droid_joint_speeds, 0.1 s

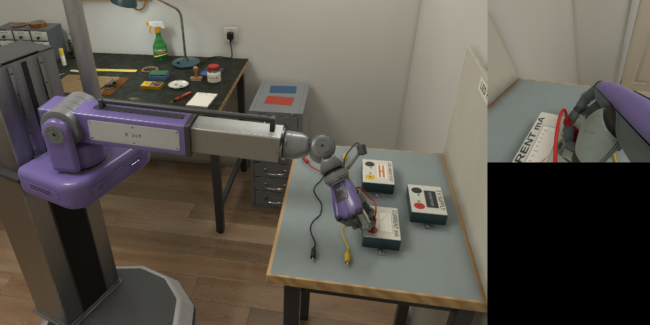R joints -18 87 216 -43 -56 122, 880 165 52, 63 25 -74, 29 -95 -8, 0, tips 18 37 103, 19 58 104, 7 32 70, -8 29 64, -17 31 57. Torso joints 586. Base. Camera 1061 -757 800, -44 73 -53, 87 50 -3

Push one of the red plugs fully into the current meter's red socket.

[0.00, -0.01, 0.001, 0.00, 0.01, 0.01, 1.00, 0.002, 0.020, -0.020, 0.000, -0.022, -0.021, 0.000, 0.000, 0.000, 0.000, 0.000, 0.000, 0.000, 0.000, 0.000, 0.000, 0.000, 0.000, 0.00]
